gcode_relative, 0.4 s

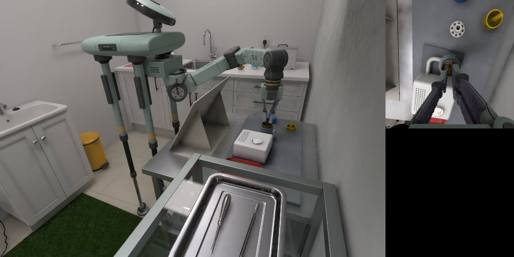R 741 -104 137, 0 0 -100, 99 15 0, 9. Base. Camera 816 -965 544, -41 78 -48, 90 43 -6

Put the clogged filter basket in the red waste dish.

G91 G1 X-0.4 Y0.4 Z39.9 A0.0 B0.0 C0.0 S0.0
